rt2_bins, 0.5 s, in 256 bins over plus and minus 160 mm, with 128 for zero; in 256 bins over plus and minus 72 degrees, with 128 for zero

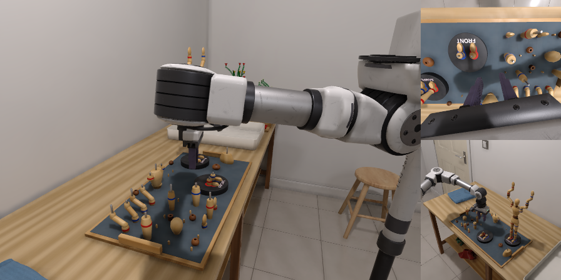R 692 -179 135, 1 0 -100, -22 98 0, 36. Base. Camera 395 523 486, 30 -89 -34, -94 -33 1

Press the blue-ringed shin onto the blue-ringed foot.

0 151 197 116 127 130 154 171 128 128 128
